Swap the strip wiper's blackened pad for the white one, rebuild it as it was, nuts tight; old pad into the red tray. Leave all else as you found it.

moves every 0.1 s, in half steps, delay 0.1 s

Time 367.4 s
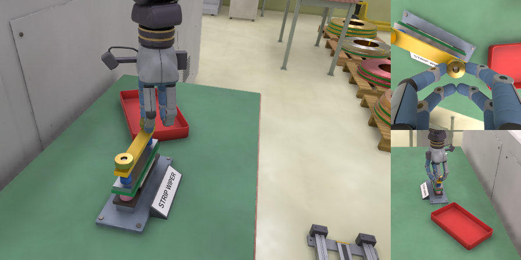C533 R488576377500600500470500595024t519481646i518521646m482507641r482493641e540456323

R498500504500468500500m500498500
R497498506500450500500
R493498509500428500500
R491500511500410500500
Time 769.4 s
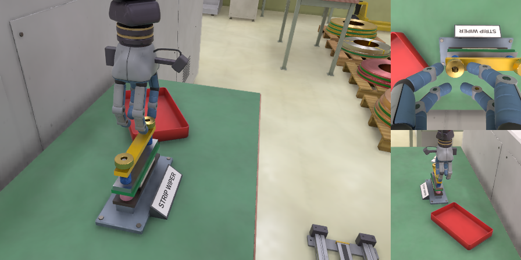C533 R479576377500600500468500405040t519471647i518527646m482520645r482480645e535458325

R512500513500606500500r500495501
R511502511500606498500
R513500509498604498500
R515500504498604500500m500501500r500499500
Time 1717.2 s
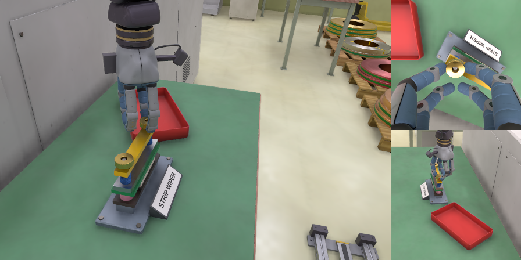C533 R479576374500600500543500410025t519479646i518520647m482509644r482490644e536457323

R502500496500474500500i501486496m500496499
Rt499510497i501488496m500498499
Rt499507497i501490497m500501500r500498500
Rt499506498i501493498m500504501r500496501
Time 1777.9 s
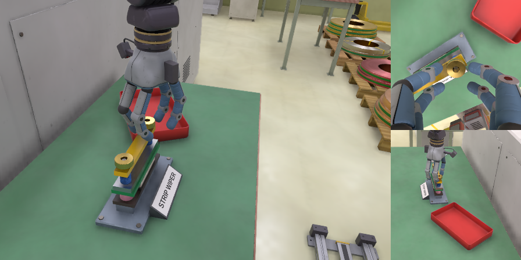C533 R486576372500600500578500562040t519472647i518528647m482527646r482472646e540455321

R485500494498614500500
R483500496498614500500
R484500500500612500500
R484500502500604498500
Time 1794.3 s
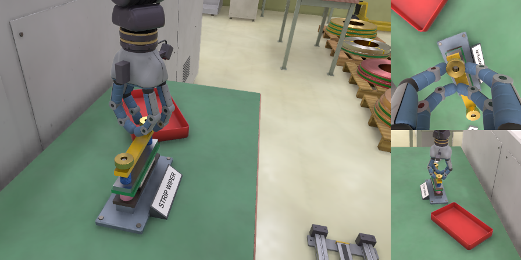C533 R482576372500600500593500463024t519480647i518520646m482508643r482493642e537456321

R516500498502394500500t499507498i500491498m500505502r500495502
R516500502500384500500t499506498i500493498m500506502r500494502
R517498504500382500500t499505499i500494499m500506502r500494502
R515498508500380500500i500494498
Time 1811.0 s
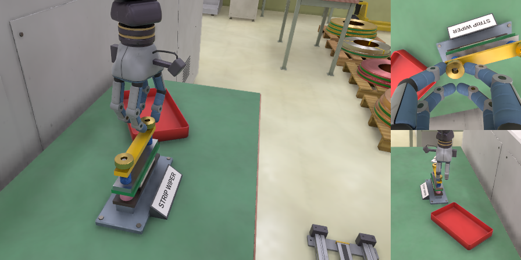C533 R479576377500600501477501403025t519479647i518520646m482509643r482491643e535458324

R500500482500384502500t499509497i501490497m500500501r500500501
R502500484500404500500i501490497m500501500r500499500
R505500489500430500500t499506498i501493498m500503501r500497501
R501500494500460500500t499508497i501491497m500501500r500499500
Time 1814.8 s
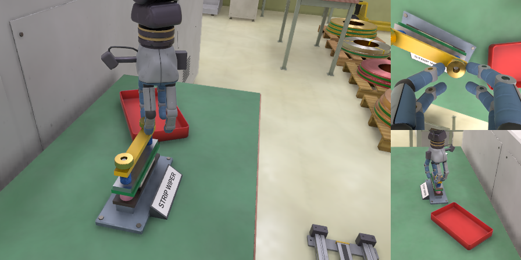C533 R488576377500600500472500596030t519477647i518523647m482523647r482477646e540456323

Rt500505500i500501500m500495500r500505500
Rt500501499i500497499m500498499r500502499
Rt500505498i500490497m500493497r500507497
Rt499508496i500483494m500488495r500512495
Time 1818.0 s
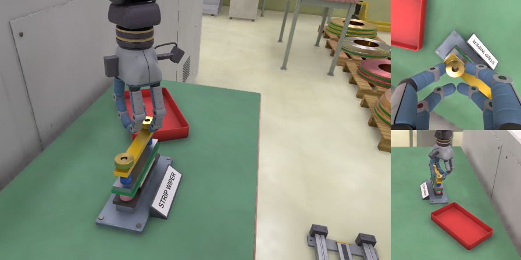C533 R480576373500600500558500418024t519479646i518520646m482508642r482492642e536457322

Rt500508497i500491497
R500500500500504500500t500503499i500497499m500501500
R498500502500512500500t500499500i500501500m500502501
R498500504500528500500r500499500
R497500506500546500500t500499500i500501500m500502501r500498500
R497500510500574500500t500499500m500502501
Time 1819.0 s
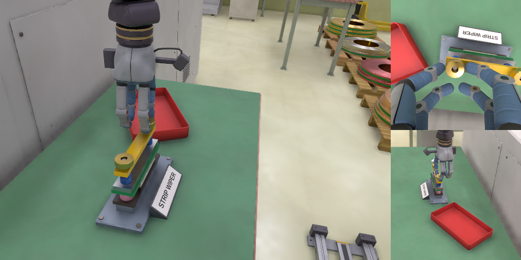C533 R479576377500600500480500402037t519473647i518525646m482516644r482485644e535458325

R510500515500616500500m500509502
R512500513498616500500t500501500m500505501r500495501
R513500511498616500500t500501500m500503501r500497501
R517500506500616498500
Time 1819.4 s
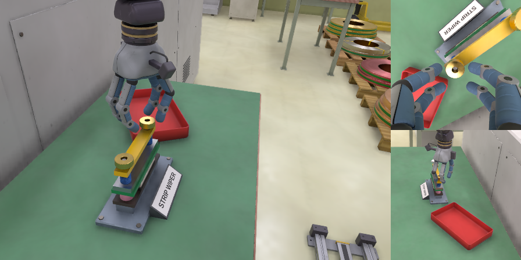C533 R481576380500600500415500448041t518471647i518528646m482526646r482474646e536458326

R518500502500616498500
R518502500498616500500m500501500
R516502498498616500500
R515500494500616500500
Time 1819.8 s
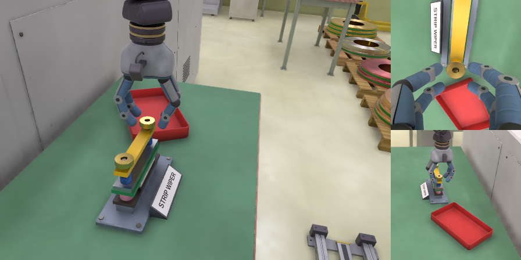C533 R484576380500600500401500516040t518472647i518528646m482527647r482472647e538458326

R515500488500616500500
R513498486500616500500
R508500485498616500500
R504500483498616500500
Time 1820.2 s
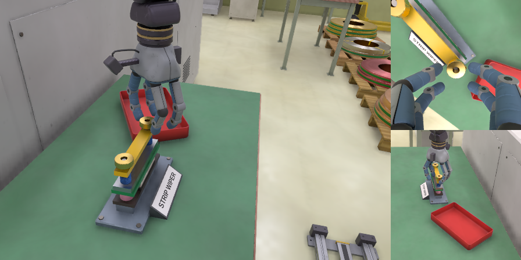C533 R487576378500600500453500588040t518472647i518528646m482528647r482472647e540456324

R502500482498616500500
R498500482500616498500
R496500484500616498500
R492500485498616500500
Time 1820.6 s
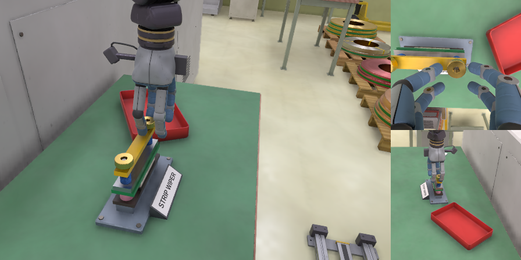C533 R487576374500600500531500595040t518472647i518528646m482528647r482472647e540455322

R490500485498616502500
R486502487500616500500
R483500492500616498500
R481500496498616500500
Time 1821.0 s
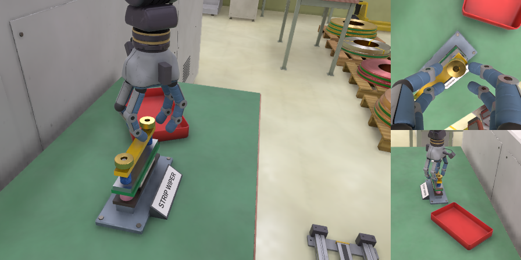C533 R486576372500600500586500552040t518472647i518528646m482528647r482472647e540455321

R482500500498616500500
R484500502498616500500
R484500504500608498500
R490500503500570500500
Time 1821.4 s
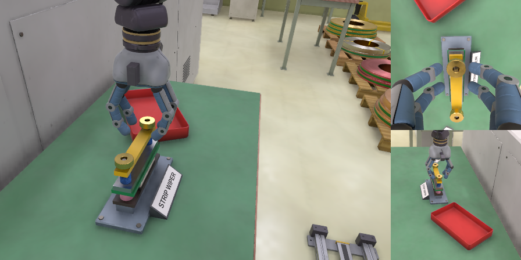C533 R482576372500600500596500473040t518472647i518528646m482528647r482472647e538456321

R496502502500530500500
hold
R500500500
Rt500502500i500499500m500498500r500502500
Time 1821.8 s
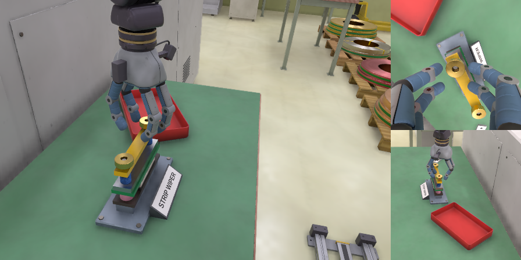C533 R481576372500600500583500444040t518472647i518528646m482528647r482472647e537456322

Rt500505500i500495500m500495500r500505500
Rt500505500r500505500
Rt500505500i500495500m500495500r500505500
Rt500505500i500495500m500495500r500505500
Rt500505500i500495500m500495500r500505500
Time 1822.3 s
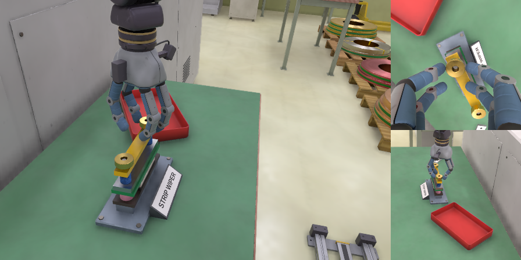C533 R481576372500600500583500444029t518478647i518523646m482523647r482478647e537456322

Rt500502499i500498499m500498499r500503499
Rt500506497i500492497m500493497r500508497
Rt500510496i500486495m500487495r500513495
Rt500512496i500484495m500486495r500513495
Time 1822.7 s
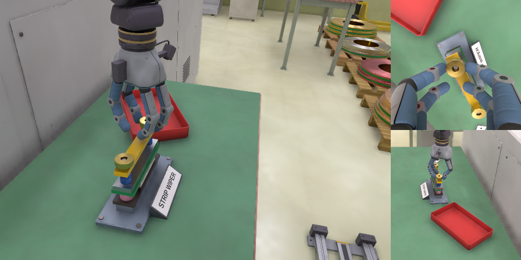C533 R481576372500600500583500445026t518479646i518521646m482517645r482484645e537456322

R500500500500498500500t500512496i500484494r500510496
R502500500500490500500t500512496i500484494m500494498
R504500498500478500500t500512496r500503499
R506500497500460500500
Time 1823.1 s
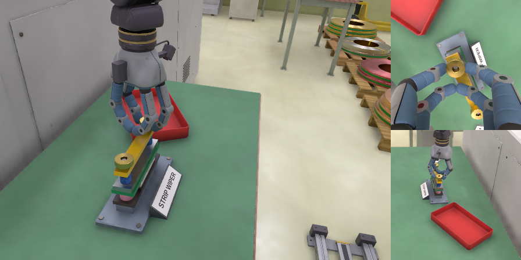C533 R481576372500600500586500448024t518480646i518520646m482507642r482494642e537456321

R510500497500438500500
R514498498502414500500
R516498498502394500500
R516500500500384500500
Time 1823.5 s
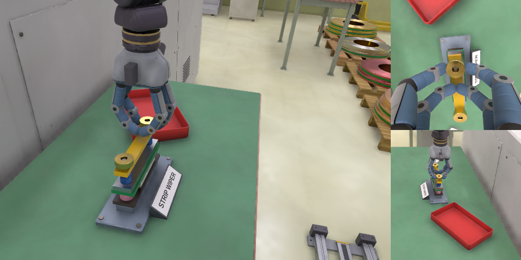C533 R483576372500600501600500494024t519480646i518520646m482507642r482493642e538455321

R516500502500382500500
R515500510500380502500t499510497i500486496m500499500r500501500
R512498515502380502500t499511496i500484495m500498499r500503499
R510500515502380500500r500502499
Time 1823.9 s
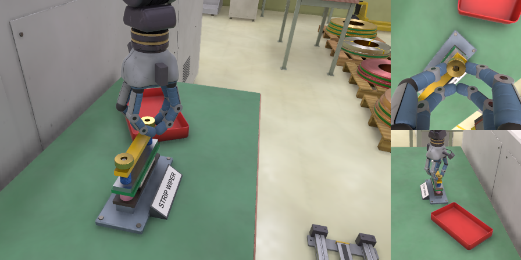C533 R486576373500600500572500569024t519481646i518521646m482507642r482493642e540455321

R508500515502380500500t499510497i501485496m500499500r500501500
R506500517500380500500i501486496m500500501
R500500518500382500500t500509497i501486496r500500501
R498500516502382500500t500508497i501487496m500501500r500499500
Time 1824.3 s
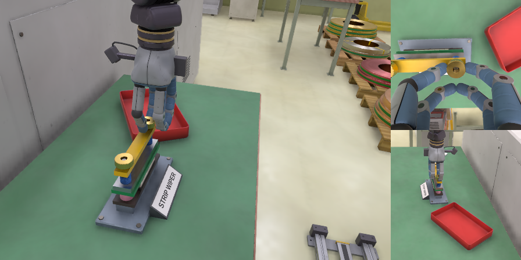C533 R487576376500600500498500600024t519480647i518521646m482508643r482493642e540455323

R494500517502380500500t500506498i501491497m500504501r500496501
R492500515500380500500t499505498i501492497m500505501r500495501
R489500513500382500500i501493498
R485500510500382500500i501491498r500498501
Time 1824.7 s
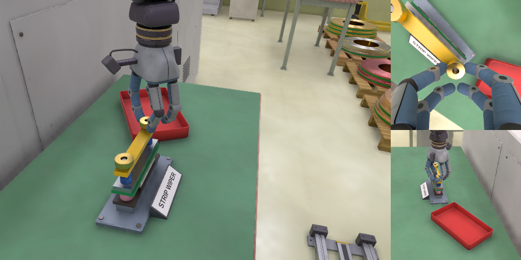C533 R486576379500600500425500566025t519480647i518521646m482511644r482489643e539457325

R483500506502380500500t499507498i501489497m500499500r500502500
R482500504502380500500t499508498i501489497
R482498498502380502500t499506498i501492497m500501500r500499500
R482498498500382502500t499507498i501491497m500500501r500499500
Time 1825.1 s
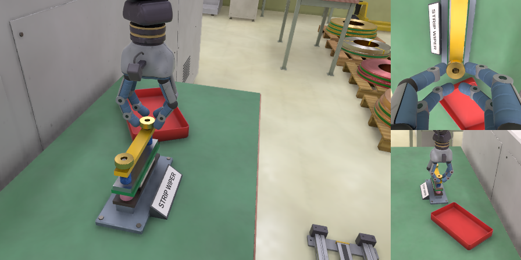C533 R483576380500600500401500489024t519480647i518520646m482511644r482490644e537458326

R483500492500382500500t500506498i501494498m500502501r500497501
R485500490502382500500i501493498r500499500
R488500485502380500500t500508498i501492498m500499500r500501500
R490500483502382502500t499506498i501494498m500501500r500499500
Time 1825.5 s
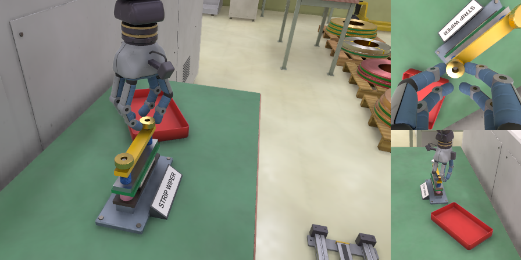C533 R480576378500600500440500420025t519479647i518520646m482513645r482488644e535458325

R492500483500382502500t499507498i501493498m500499500r500501500
R500500482500382500500t499506498i502494498m500501500r500499500
R500500482500384500500t499508498i502493498m500499500r500501500
R502500486502404500500t500508497i502491497m500498499r500502499
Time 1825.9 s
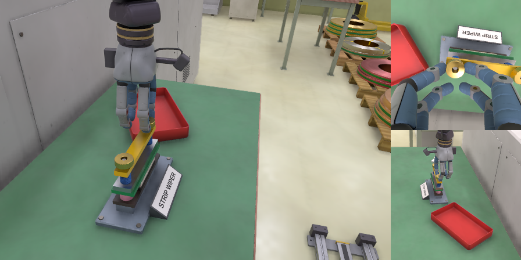C533 R479576375500600500518500402025t519479647i518520646m482513645r482488644e535457323

R505500489500430500500t500507498i502493498m500501500r500499500
R503500494500460500500i502492498m500500499r500499500
R502500498i502493498m500501500r500499501
Rt499508497i502491497m500498499r500502499
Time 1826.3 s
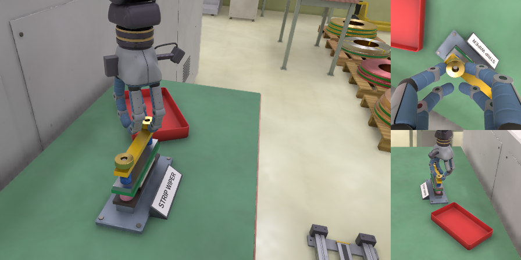C533 R480576373500600500558500419025t519479647i518520646m482512644r482488644e536457322

Rt499509497i502490497m500497499r500504499
Rt500507498i501492498m500498499r500503499
R500500500500506500500t500502499i500497499m500501500r500499500
R498500500500514500500t500499500i500501500r500497501
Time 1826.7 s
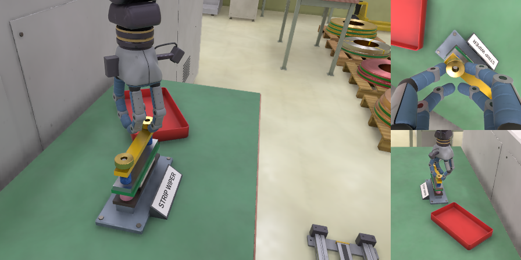C533 R480576373500600500557500418025t519479647i518520646m482510643r482491643e536457322

R498500502500528500500t500499500m500503501r500496501
R497500506500544500500t500499500i500501500m500503501r500497501
R497500510500572500500i500501500r500497501
R498500514498596500500t500497500i500503500m500504501r500496501
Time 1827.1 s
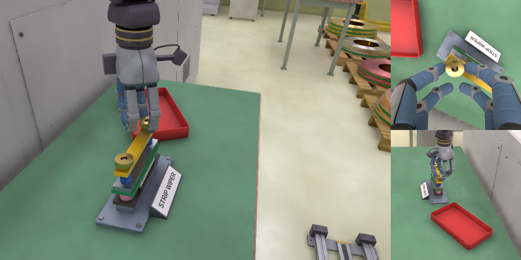C533 R479576374500600500529500404029t519477647i518522646m482513644r482487644e536457323

R500500516498608500500t500494499i500507500m500510501r500489501
R502500518498612500500t500494499m500512501r500488501
R506500517500612498500t500497499i500504500m500511501r500489501
R508500515500612498500m500507501
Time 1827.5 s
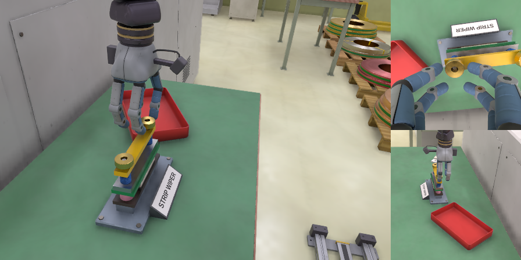C533 R479576378500600500454500411041t519471646i518528646m482524645r482476645e535458325

R512500513500612500500t500501500m500504501r500496501
R513500511500612500500m500502501
R515500506498612500500
R517502504498610500500
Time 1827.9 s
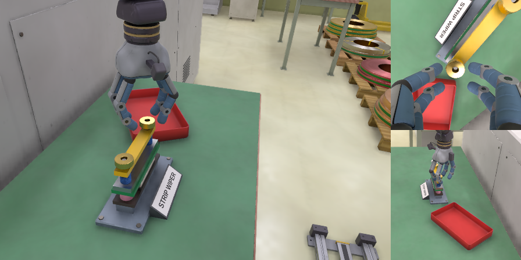C533 R482576380500600500408500461040t519472646i518528646m482528646r482472646e536458326

R518500502500612500500
R516500498500612500500
R515500494500612500500
R515500492498610500500
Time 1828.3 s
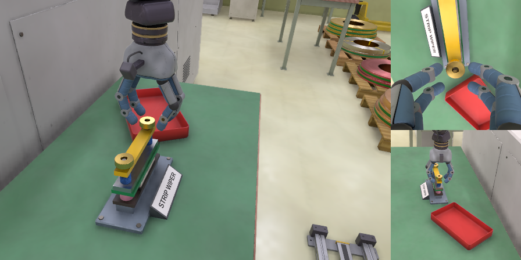C533 R485576380500600500411500546040t519472646i518528646m482528646r482472646e538457325

R513500488498612500500
R509500487498604500500
R505500491500568500500
R502500498500528500500
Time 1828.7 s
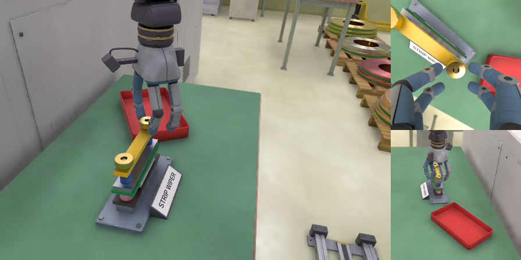C533 R487576378500600500459500591040t519472646i518528646m482528646r482472646e540456324

R500500500
hold
Rt500501500i500499500m500499500r500501500
Rt500504500i500495500m500495500r500505500
Rt500508500i500492500m500492500r500508500
Rt500506500i500495500m500495500r500505500
